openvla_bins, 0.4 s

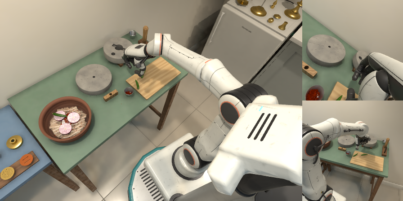R -92 -157 1030, -10 54 84, -71 -63 32, 13, tips 24 42 155, 25 91 156, 9 62 105, -14 57 94, -31 55 85. Base. Camera 886, 11 -53 -84

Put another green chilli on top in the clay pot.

176 102 162 131 108 98 24 128 128 128 128 128 128 128 128 128 128 128 128 128 128 128 128 128 128
